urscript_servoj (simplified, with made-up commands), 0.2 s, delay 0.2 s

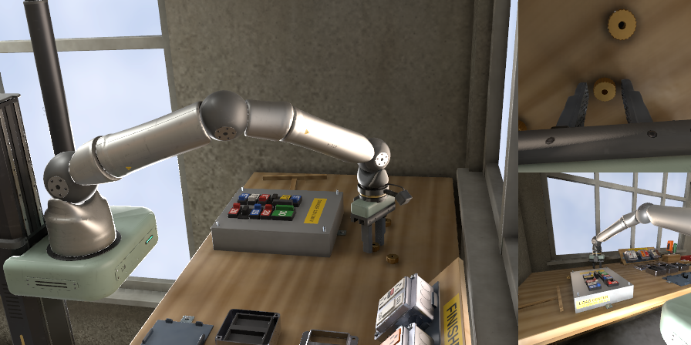R joints 0 65 38 65 -39 61 -111, 672 211 18, 1 1 -100, -51 -86 -1, 38. Torso joints 550. Camera 779 -1079 703, -26 90 -36, 97 25 -7
servoj([0.0059, 1.1296, 0.6556, 1.1386, -0.6732, 1.0689, -1.9373])
rq_move(168)
set_torso([0.550])

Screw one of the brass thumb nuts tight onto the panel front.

servoj([0.0050, 1.1318, 0.6536, 1.1396, -0.6747, 1.0647, -1.9357])
rq_move(255)
